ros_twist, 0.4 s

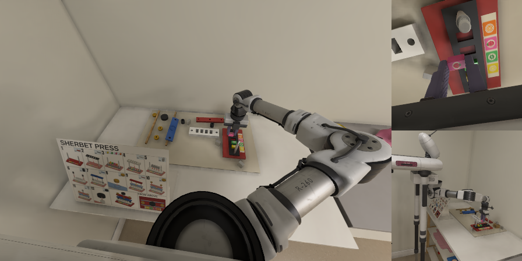R 737 -128 887, 0 1 -100, -1 -100 -1, 26. Base. Head 7 50. Camera 246 9 1463, 64 8 -77, 12 -99 0

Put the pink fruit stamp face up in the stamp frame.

twist: {linear: {x: -0.004, y: -0.038, z: -0.047}, angular: {x: -0.02, y: 0.00, z: 0.03}}
gripper: {position: 0.001}
cmd_vel: {linear: {x: 0.000, y: 0.000}, angular: {z: 0.000}}
head: {pan: 0.00, tilt: 0.00}
